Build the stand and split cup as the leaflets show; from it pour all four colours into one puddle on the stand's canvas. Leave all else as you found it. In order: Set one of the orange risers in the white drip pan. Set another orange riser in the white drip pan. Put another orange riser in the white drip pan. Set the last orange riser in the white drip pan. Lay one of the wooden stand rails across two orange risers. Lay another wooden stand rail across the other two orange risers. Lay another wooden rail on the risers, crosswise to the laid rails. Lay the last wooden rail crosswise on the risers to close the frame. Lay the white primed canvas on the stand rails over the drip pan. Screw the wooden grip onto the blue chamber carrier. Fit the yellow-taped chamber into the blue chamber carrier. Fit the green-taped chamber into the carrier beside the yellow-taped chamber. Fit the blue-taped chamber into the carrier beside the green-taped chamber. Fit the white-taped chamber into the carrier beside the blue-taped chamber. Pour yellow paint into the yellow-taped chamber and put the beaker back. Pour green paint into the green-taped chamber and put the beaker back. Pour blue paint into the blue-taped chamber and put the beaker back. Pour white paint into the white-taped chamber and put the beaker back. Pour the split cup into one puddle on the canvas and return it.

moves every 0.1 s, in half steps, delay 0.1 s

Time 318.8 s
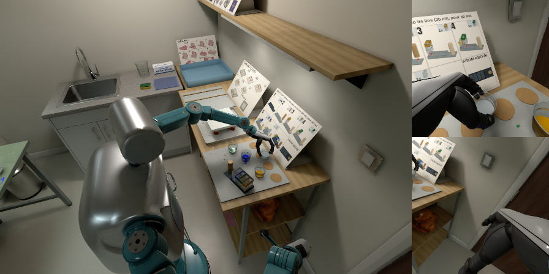C542 R561701320492596526596500529071t515488623i516605624m506543574e497642243 L571717454512585449403500478048t515486624i521423625m504423625e473655471

L500478500
L500454500e496462509
L500426502e493444513
L496416497500504500500e489442512
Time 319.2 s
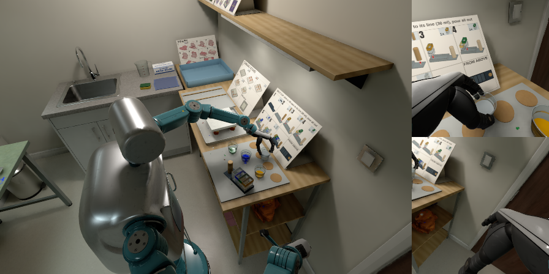C542 R561701320492596526596500529071t515488623i516605624m506543574e497642243 L571711454512585449403500477048t515486624i521423625m504423625e472648473

L484430487502514498500
L470456477504524499500
L459476469506534499500
L454486466506538499500
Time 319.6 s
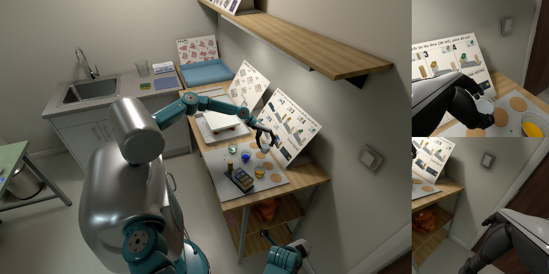C542 R561701320492596526596500529071t515488623i516605624m506543574e497642243 L566699451507586450401501489048t515486624i521423625m504423625e468642476

L453492462508540500500
L453492462508540500500
L452492464506538499500
L452492464507538497500e490492508
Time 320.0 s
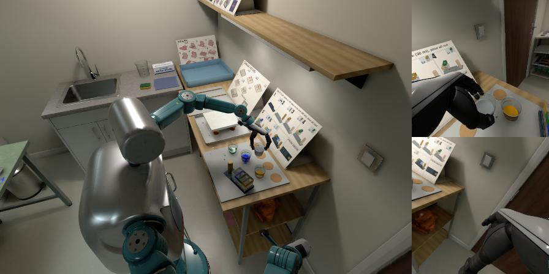C542 R561701320492596526596500529071t515488623i516605624m506543574e497642243 L556697444494589455402502517048t515486624i521423625m504423625e465642479

L453492462507540497500
L453490462508540500500
L455492462508538500500
L456492464508534500500
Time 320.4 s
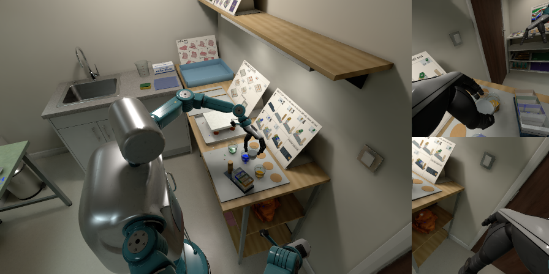C542 R561701320492596526596500529071t515488623i516605624m506543574e497642243 L546695436483591463410502544048t515486624i521423625m504423625e464640480

L463498470509526498500
L470500476509518496500
L477504481512510492500
L479506485514506491500
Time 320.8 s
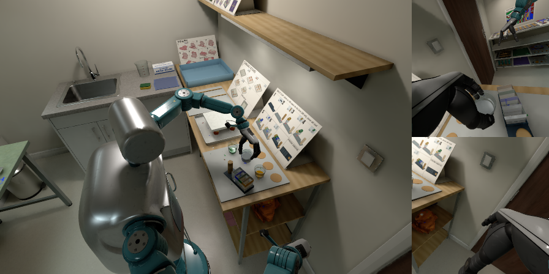C542 R561701320492596526596500529071t515488623i516605624m506543574e497642243 L538695431480594473419500559048t515486624i521423625m504423625e462639481

L479508485515502489500e482474509
L481508484515500487500
L481508484517500487500
L482510486517500489500
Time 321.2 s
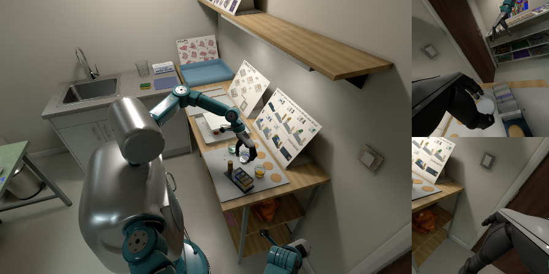C542 R561701320492596526596500529071t515488623i516605624m506543574e497642243 L534697428489598484420501560048t515486624i521423625m504423625e459633482

L486508489514500491500
L489506492509500494500
L493502494505500497500
L498502498502500498500
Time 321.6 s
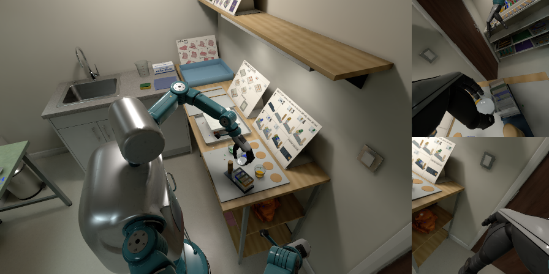C542 R561701320492596526596500529071t515488623i516605624m506543574e497642243 L532699426494600492420500560048t515486624i521423625m504423625e458630482

L500500500
hold
hold
hold
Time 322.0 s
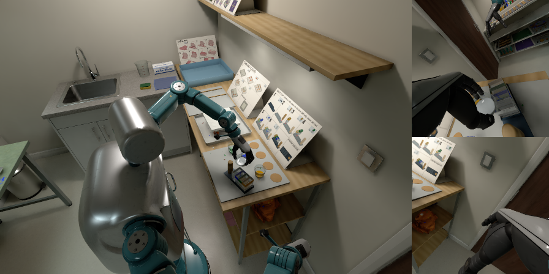C542 R561701320492596526596500529071t515488623i516605624m506543574e497642243 L532699426495600493420500560048t515486624i521423625m504423625e458630482

hold
hold
hold
hold
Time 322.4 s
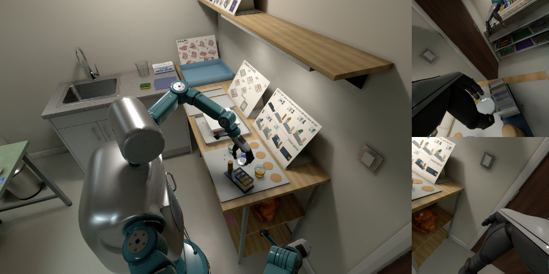C542 R561701320492596526596500529071t515488623i516605624m506543574e497642243 L532699426495600493420500560048t515486624i521423625m504423625e458630482

hold
hold
hold
hold
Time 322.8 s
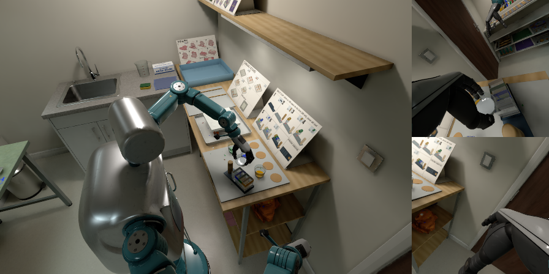C542 R561701320492596526596500529071t515488623i516605624m506543574e497642243 L532699426495600493420500560048t515486624i521423625m504423625e458630482

L498502500502500498500
L496502499505500495500
L495504497512500490500
L495506495517500487500
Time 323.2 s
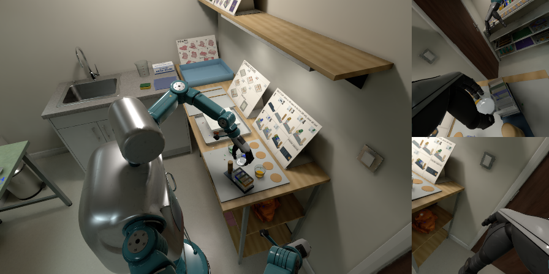C542 R561701320492596526596500529071t515488623i516605624m506543574e497642243 L531699426497600496420501560048t515486624i521423625m504423625e458628482

L497508493521500486500e505492495
L497508495524500484500e505494495
L495508495524500482500e507496493
L495504493524500481500
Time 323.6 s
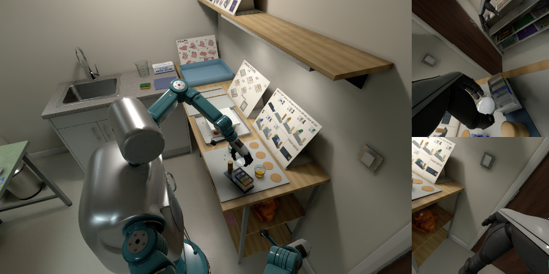C542 R561701320492596526596500529071t515488623i516605624m506543574e497642243 L531701426508599511420500560048t515486624i521423625m504423625e459626481

L495504493522500482500
L495504493517500485500
L497502495512500490500
L498500498509500494500
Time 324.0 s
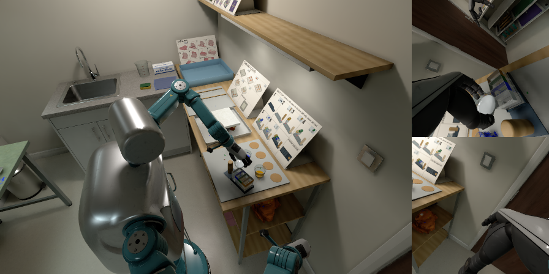C542 R561701320492596526596500529071t515488623i516605624m506543574e497642243 L530702425519595525420500560048t515486624i521423625m504423625e460628480

L500500498507500495500
hold
L498502500
L498500500502500498500
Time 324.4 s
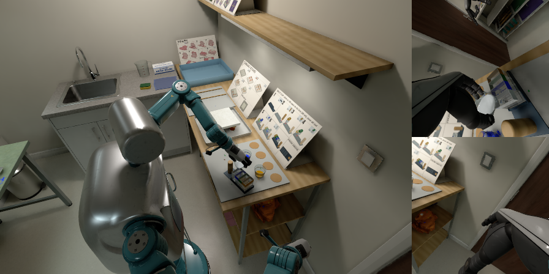C542 R561701320492596526596500529071t515488623i516605624m506543574e497642243 L530702424522593528420500560048t515486624i521423625m504423625e461628480

hold
L500500498502500498500
L500500500502500498500
L500500500
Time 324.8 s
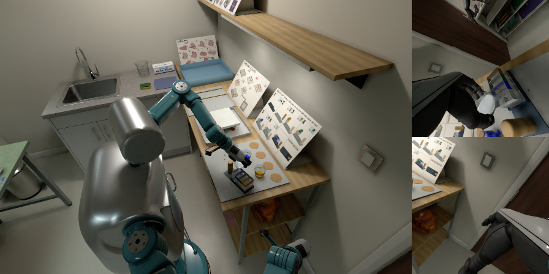C542 R561701320492596526596500529071t515488623i516605624m506543574e497642243 L530702424523593530420500560048t515486624i521423625m504423625e461628480

L498500500502500498500
hold
L498500498502500498500
L500500498502500498500
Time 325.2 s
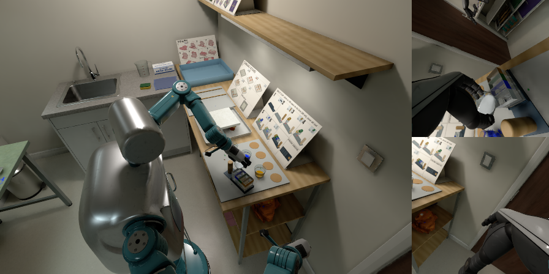C542 R561701320492596526596500529071t515488623i516605624m506543574e497642243 L530702424523592531420500560048t515486624i521423625m504423625e462628479

L500500498502500498500
L500500500502500498500
L498500500502500498500
L498500500502500498500
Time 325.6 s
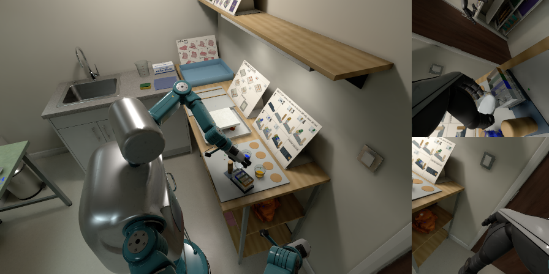C542 R561701320492596526596500529071t515488623i516605624m506543574e497642243 L530702424525591533420500560048t515486624i521423625m504423625e462629479

L500500500502500498500
L500500500502500498500
L500502500502500498500
hold
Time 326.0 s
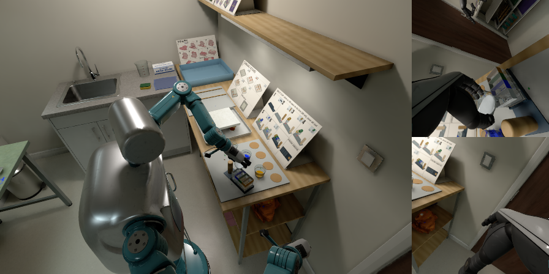C542 R561701320492596526596500529071t515488623i516605624m506543574e497642243 L530702424526590534420500560048t515486624i521423625m504423625e462629479

L498500498502500498500
L498500498503500496500
hold
hold
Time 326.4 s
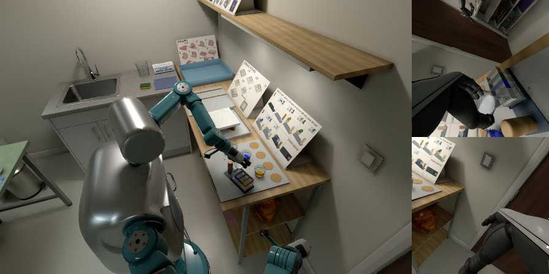C542 R561701320492596526596500529071t515488623i516605624m506543574e497642243 L530702424527589536420500560048t515486624i521423625m504423625e463629479

L500500500502500498500
hold
L498500500502500498500
L500500500502500498500
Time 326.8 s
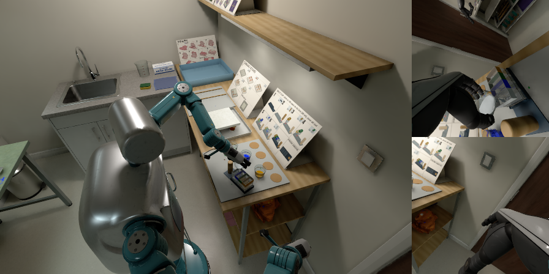C542 R561701320492596526596500529071t515488623i516605624m506543574e497642243 L530702424528589537420500560048t515486624i521423625m504423625e463630479

L500500500502500498500
L500500498502500498500
L498500498502500498500
L498500500502500498500
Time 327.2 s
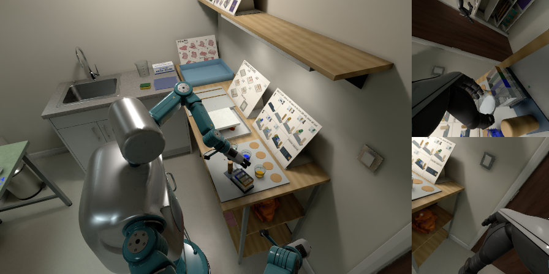C542 R561701320492596526596500529071t515488623i516605624m506543574e497642243 L530702424529588538420500560048t515486624i521423625m504423625e464630478

L500500500502500498500
L500500500502500498500
hold
L498500498502500498500
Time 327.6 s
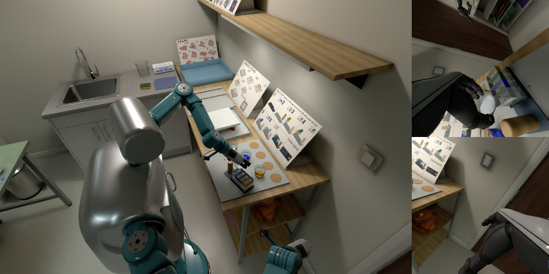C542 R561701320492596526596500529071t515488623i516605624m506543574e497642243 L530702424530587540420500560048t515486624i521423625m504423625e464630478

hold
L498500500502500498500
L500500500502500498500
L500502500502500498500
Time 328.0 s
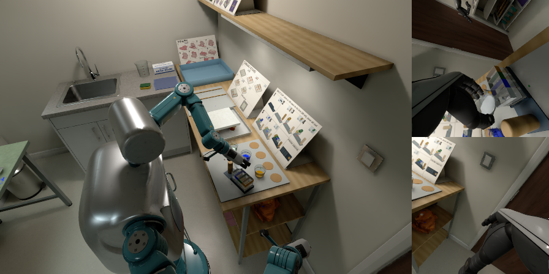C542 R561701320492596526596500529071t515488623i516605624m506543574e497642243 L529702424531586541420500560048t515486624i521423625m504423625e464630478

L500502500502500498500
L498500500502500498500
hold
L500500500
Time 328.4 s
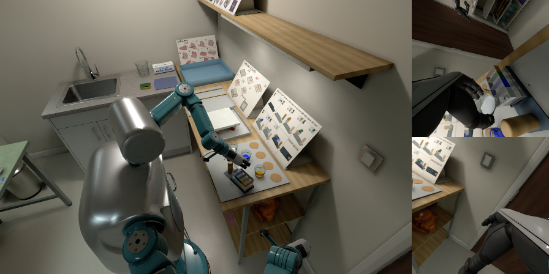C542 R561701320492596526596500529071t515488623i516605624m506543574e497642243 L529702424532585542420500560048t515486624i521423625m504423625e465630478

hold
hold
hold
hold
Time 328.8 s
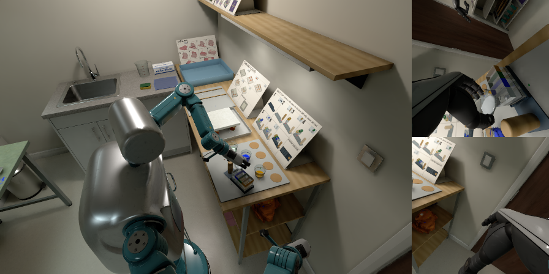C542 R561701320492596526596500529071t515488623i516605624m506543574e497642243 L529702424532585542420500560048t515486624i521423625m504423625e465630477

hold
L500500500500500498500
hold
L498500500502500498500
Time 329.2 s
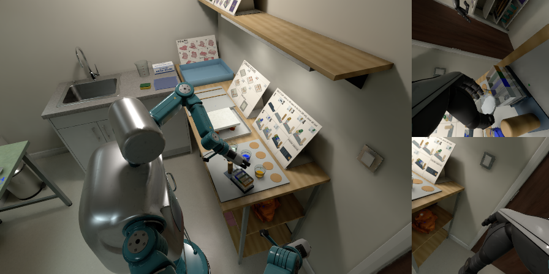C542 R561701320492596526596500529071t515488623i516605624m506543574e497642243 L529702424532585542420500560048t515486624i521423625m504423625e465631478

L498500500502500498500
L498500498502502498500
L500500500
L502500502495500503500
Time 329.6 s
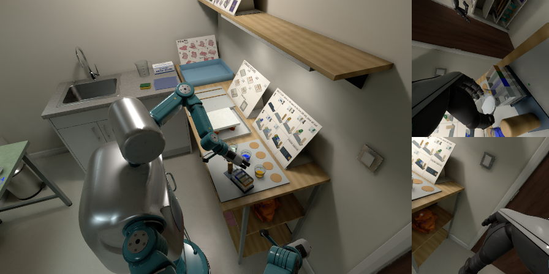C542 R561701320492596526596500529071t515488623i516605624m506543574e497642243 L529702423533584543420500560048t515486624i521423625m504423625e465631477

L505498503488498508500
Re500502500 L507494506481500514500e484484509
L507494507476500519500
L506494509476500519500
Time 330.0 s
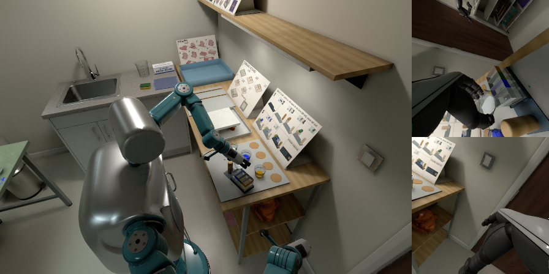C542 R561701320492596526596500529071t515488623i516605624m506543574e497642243 L530702424527590535420500560048t515486624i521423625m504423625e462628479

L505496507476500518500
L505494505479500514500
L505494505483500513500
L503496505488500510500
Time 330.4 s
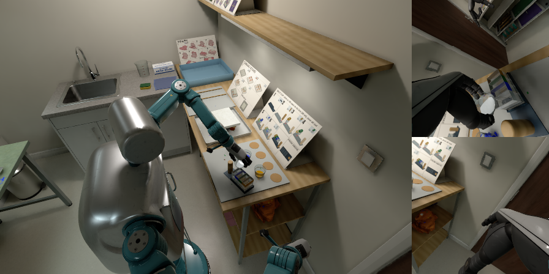C542 R561701320492596526596500529071t515488623i516605624m506543574e497642243 L530701425515597520420500560048t515486624i521423625m504423625e459626480

L502496502491500506500
Le494512507
L500500502498500502500
hold
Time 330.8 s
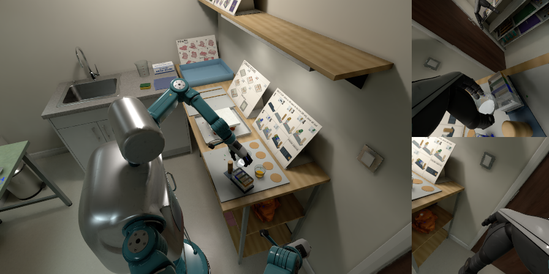C542 R561701320492596526596500529071t515488623i516605624m506543574e497642243 L531701425511598515420500560048t515486624i521423625m504423625e458628481

hold
hold
hold
hold
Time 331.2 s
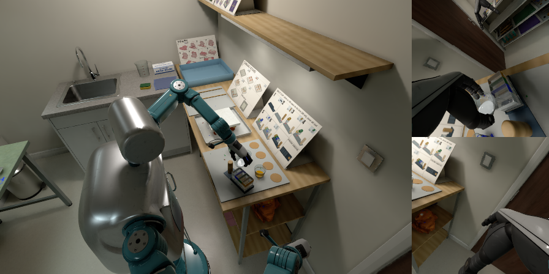C542 R561701320492596526596500529071t515488623i516605624m506543574e497642243 L531701425511598514420500560048t515486624i521423625m504423625e458628481

hold
L504498503495500505500
L509494506488500510500
L512490511483500513500
